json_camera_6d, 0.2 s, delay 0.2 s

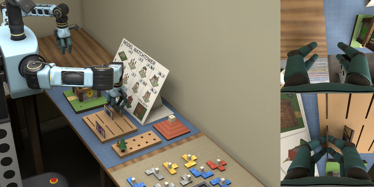R -114 69 2207, 0 84 54, -86 28 -43, 0, tips 19 -6 130, 19 7 130, -19 7 131, -19 -7 131. L -417 -246 2439, 0 84 54, 45 48 -75, 50, tips 19 33 131, 19 -33 131, -19 -33 131, -19 33 131. Base. Camera 1305, 0 -84 -54
{"right": {"position": [-0.114, 0.069, 2.207], "rotation": [0.515, 0.465, -0.720, -0.857, 0.277, -0.434], "gripper": 0.000, "thumb": [0.019, -0.006, 0.130], "index": [0.019, 0.007, 0.130], "middle": [-0.019, 0.007, 0.131], "ring": [-0.019, -0.007, 0.131]}, "left": {"position": [-0.417, -0.246, 2.439], "rotation": [0.893, -0.241, 0.380, 0.450, 0.483, -0.751], "gripper": 0.050, "thumb": [0.019, 0.033, 0.131], "index": [0.019, -0.033, 0.131], "middle": [-0.019, -0.033, 0.131], "ring": [-0.019, 0.033, 0.131]}, "base": [0.000, 0.000, 0.000]}

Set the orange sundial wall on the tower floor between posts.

{"right": {"position": [-0.114, 0.053, 2.198], "rotation": [0.514, 0.465, -0.720, -0.858, 0.277, -0.433], "gripper": 0.000, "thumb": [0.019, 0.022, 0.110], "index": [0.019, -0.034, 0.093], "middle": [-0.019, -0.036, 0.091], "ring": [-0.019, 0.034, 0.093]}, "left": {"position": [-0.417, -0.246, 2.439], "rotation": [0.893, -0.242, 0.380, 0.450, 0.484, -0.751], "gripper": 0.050, "thumb": [0.019, 0.033, 0.132], "index": [0.019, -0.033, 0.131], "middle": [-0.019, -0.032, 0.131], "ring": [-0.019, 0.032, 0.131]}, "base": [0.000, 0.000, 0.000]}
